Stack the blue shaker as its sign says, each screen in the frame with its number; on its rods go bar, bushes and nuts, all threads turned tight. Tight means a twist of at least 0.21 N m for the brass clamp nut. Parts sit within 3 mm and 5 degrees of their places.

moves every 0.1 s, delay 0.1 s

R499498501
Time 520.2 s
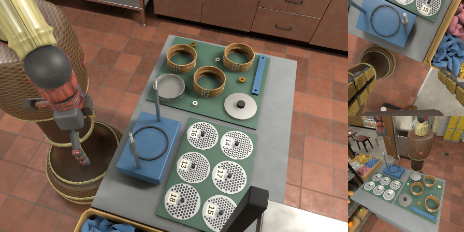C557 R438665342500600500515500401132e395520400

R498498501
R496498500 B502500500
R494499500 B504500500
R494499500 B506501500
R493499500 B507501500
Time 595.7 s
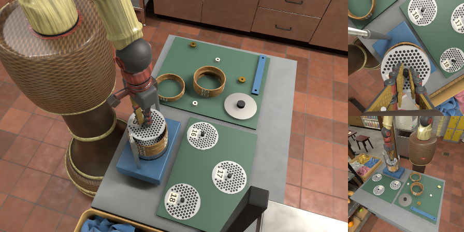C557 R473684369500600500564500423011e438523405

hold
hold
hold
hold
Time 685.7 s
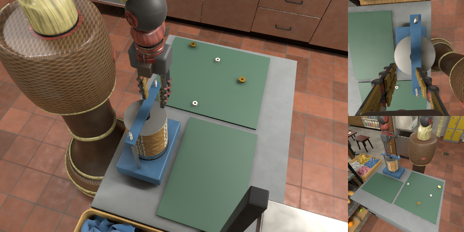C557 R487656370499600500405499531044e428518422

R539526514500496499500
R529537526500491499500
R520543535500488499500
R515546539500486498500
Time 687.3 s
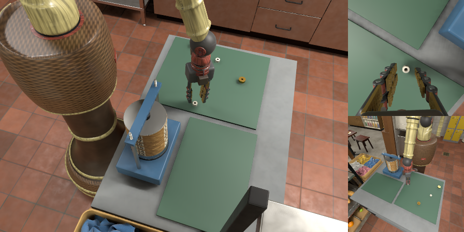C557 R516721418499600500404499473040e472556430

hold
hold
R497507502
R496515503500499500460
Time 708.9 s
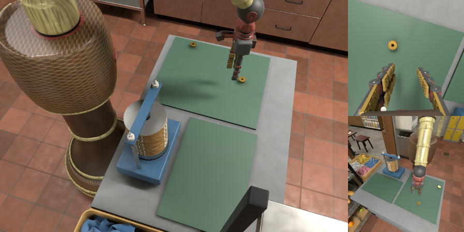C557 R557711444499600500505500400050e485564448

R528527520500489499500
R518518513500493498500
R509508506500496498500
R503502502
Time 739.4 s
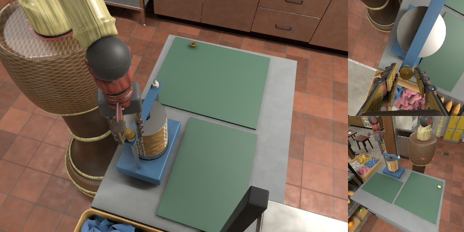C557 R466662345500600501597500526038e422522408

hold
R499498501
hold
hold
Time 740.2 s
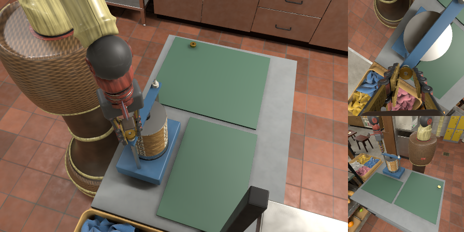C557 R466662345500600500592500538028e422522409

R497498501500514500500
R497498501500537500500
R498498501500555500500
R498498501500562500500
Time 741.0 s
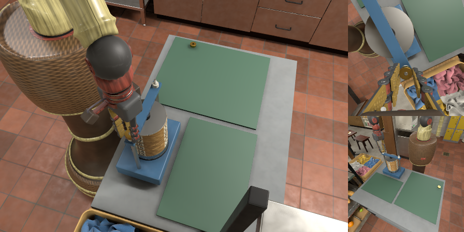C557 R466663345500600500558500418027e422522409

R498498501500563500500
R498498501500563500500
R498498501500562500500
R498498500500562500500
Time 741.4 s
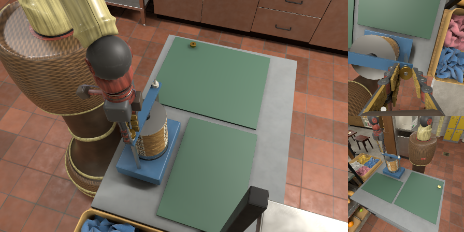C557 R466663345500600500472500404027e422522409

R499498500500563500500
R499498500500563500500
R498498500500563500500
R498498500500562500500
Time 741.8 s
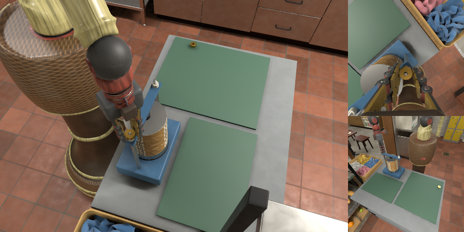C557 R466663345500600500412500452027e422522408

R498498500499562500500
R498498500499563500500
R498498500499563500500
R498498500500562500500
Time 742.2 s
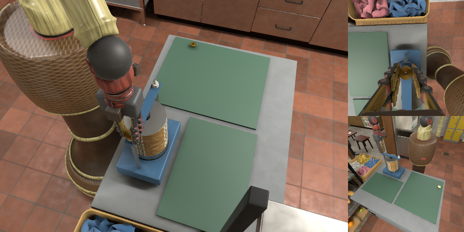C557 R466663345500600500413499549027e422522408

R498498500500562500500
R498498500499563500500
R498498500499563500500
R497498500500563500500
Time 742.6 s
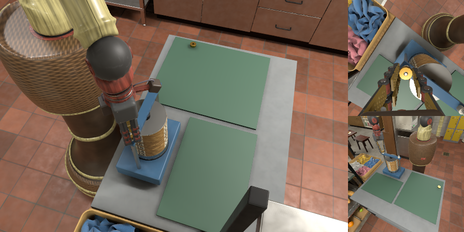C557 R466663345500600501484499599027e422522408

R497498500500562500500
R497498500500562500500
R497498500500549500500
R497498500500526500500
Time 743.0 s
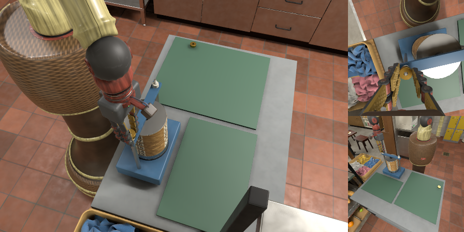C557 R466663345501600500562499579027e422522408

hold
hold
hold
R497498501500499501510
hold
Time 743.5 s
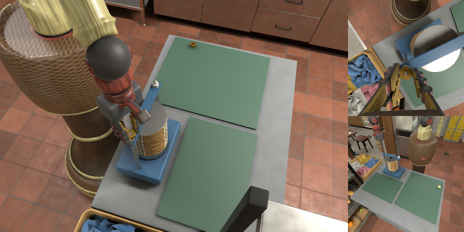C557 R466663345500600500567500574027e422522408

hold
hold
hold
hold
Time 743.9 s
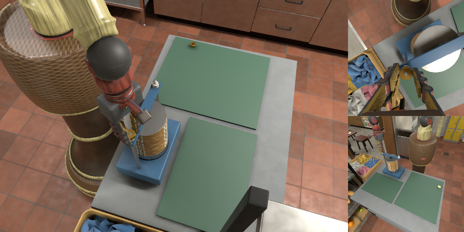C557 R466663345500600500567500574032e422522408

hold
hold
R500499501500488500500
R499499501500466500500
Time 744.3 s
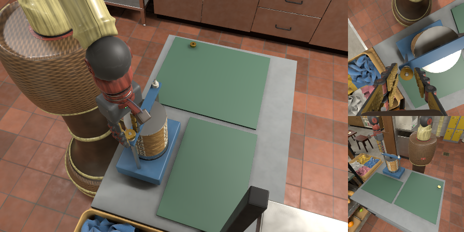C557 R466663345500600500562500578037e422522408

R499498501500449499500
R498498501500443499500
R498498501500443500500
R498498501500443500500
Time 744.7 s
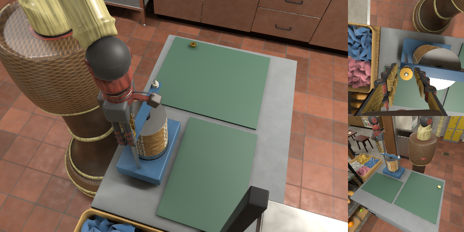C557 R466663345500600500501500600037e422522408

R499498501500443500500
R499498501500443500500
R499499501500443500500
R499499501500443500500
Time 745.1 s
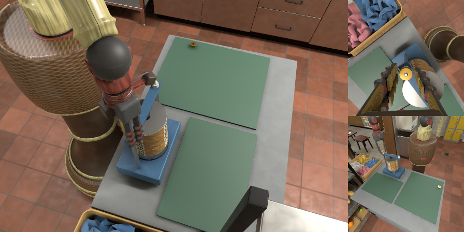C557 R466663345500600500428499569037e422522408

R499498501500443500500
R498498501500443500500
R498498501500443500500
R498498501500443500500
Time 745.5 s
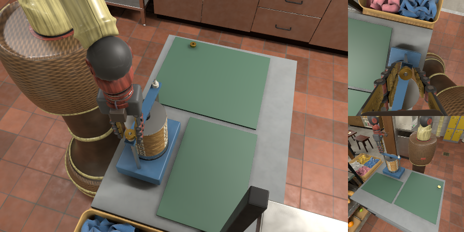C557 R466663345499600500401499484037e422522408

R499498501500443500500
R499499501500443500500
R499499501500455500462
R499498501500477499500
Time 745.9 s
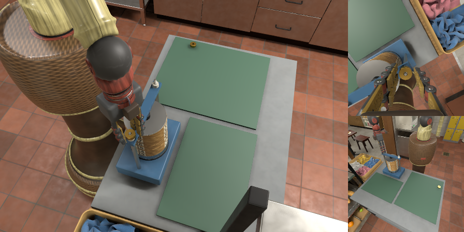C557 R466663345499600500440500420037e422522408

hold
hold
hold
hold
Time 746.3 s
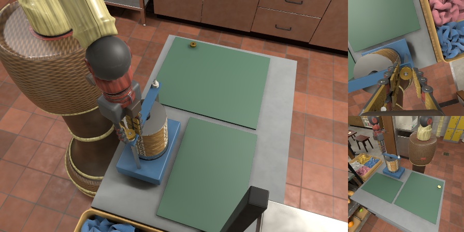C557 R466663345500600500444500417028e422522409

hold
hold
hold
hold
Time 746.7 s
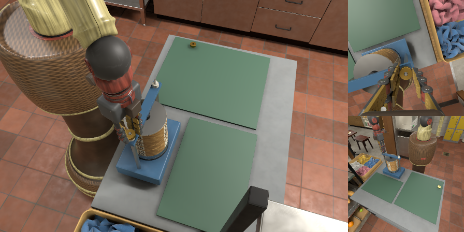C557 R466663345500600500444500417028e422522409

R498499500500512500500
R498499500500533500500
R498499500500549500500
R498499500500555500500
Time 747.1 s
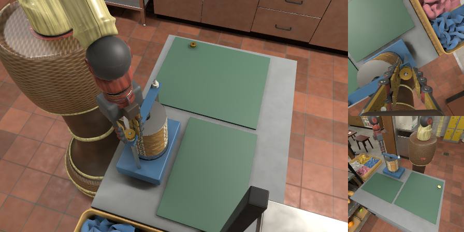C557 R466663345500600500422500437027e422522408

R498499500500556500500
R498499500500557500500
R498499500500557500500
R498499500500556500500
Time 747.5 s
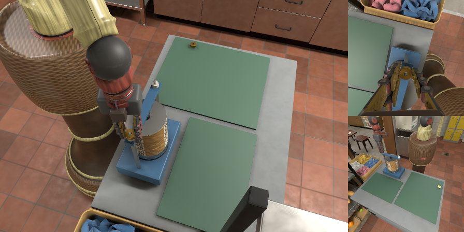C557 R466663345500600500401500512027e422522408

R498499500500556500500
R498499500500557500500
R498499500500557500500
R498499500500557500500
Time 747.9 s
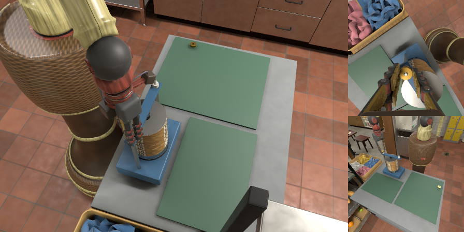C557 R466663345500600500439500580027e422522408

R498499500500545500500
R498498500499525500500
R497498500
hold
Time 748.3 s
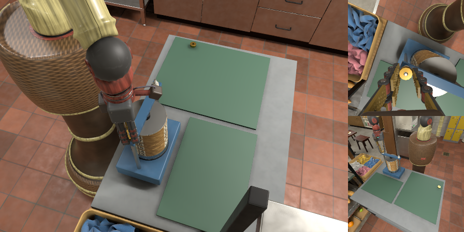C557 R466663345500600500485500599027e422522408

hold
R498498500500512500500
R498498500500522500500
R498498500499518500500
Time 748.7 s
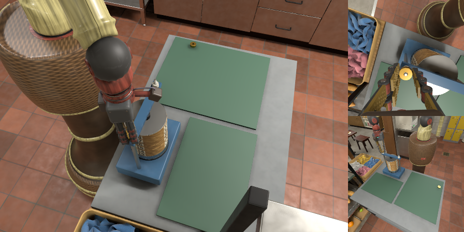C557 R466663345500600501495499600028e422522408

R498498500499508500500
hold
hold
R498498500500501501515
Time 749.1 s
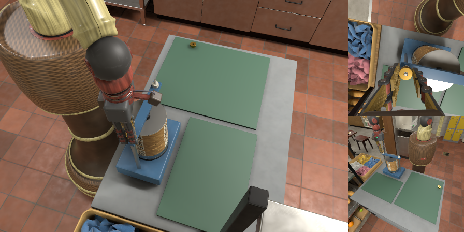C557 R466663345500600500505500600027e422522408

hold
hold
hold
R498498501500501500500
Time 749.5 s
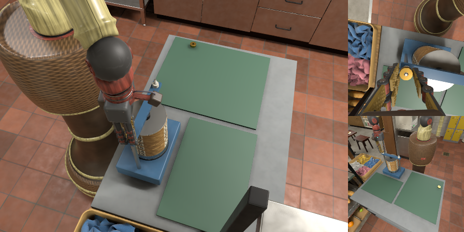C557 R466663345500600500506500600033e422522408

hold
hold
hold
R499494501
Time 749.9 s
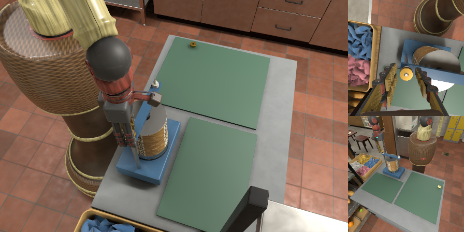C557 R466663345500600500507500600042e422522408

R499487500
R500474502
R502459505
R509452512500500500508
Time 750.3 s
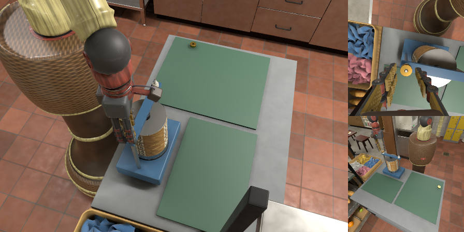C557 R466656345500600500507500600042e421520411

R518455521
R528470533500500500500
R536488542
R536505550501496500500
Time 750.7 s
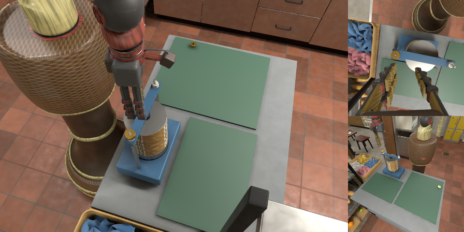C557 R475641355500600499507501600043e418514421

R531515554501489500500
R523522557501481499500
R517526558501476499500
R513529558501473499500
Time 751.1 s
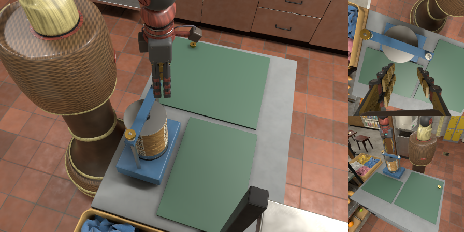C557 R488648378499600500488500599050e422514428

R512530557501471499500
R511532557501471499500
R512532557501471499500
R511532558501472499500
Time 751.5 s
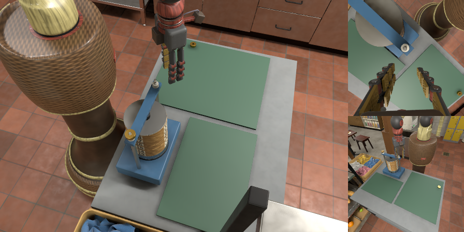C557 R494663404499600500446500584050e429517435

R511531558501471499500
R511531557501471499500
R511532557501471500500
R511532557501472500500
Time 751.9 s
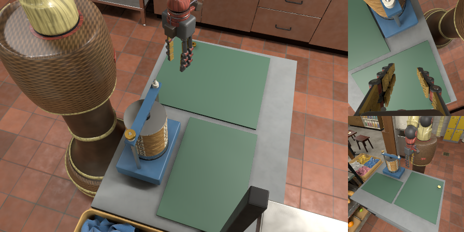C557 R498674424499600499420500560050e436521440

R511532557501472499500
R512531557501471499500
R511531557501471499500
R511532557501471499500
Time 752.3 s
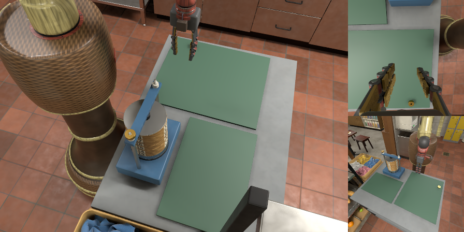C557 R504687448499600499403499523050e448528449

R512532556502472499500
R512532556502472500500
R511532556501471500500
R511531556501471499500
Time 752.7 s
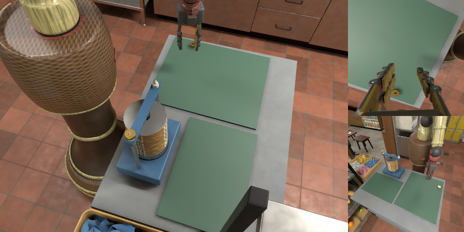C557 R510703474499600499403498478050e461541466

R511531556502471499500
R511530553502473499500
R511528549501475499500
R509522539501479499500
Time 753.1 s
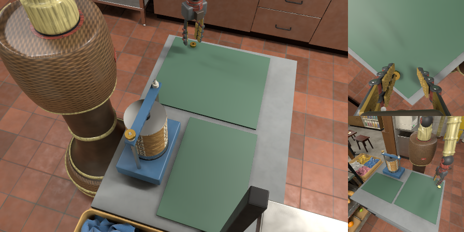C557 R514714494499600499416499446050e467550477

R505515526502485499500
R502508513502492499500
R500502504
R499499500501499500500
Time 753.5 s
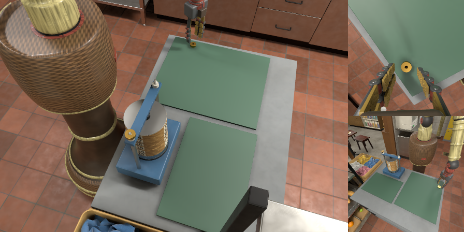C557 R516720504500600499427500432050e470557485

hold
R500499499
hold
hold
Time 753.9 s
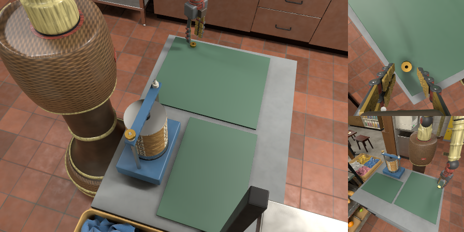C557 R516720504500600500427500431050e470558485

hold
R500498497
hold
hold
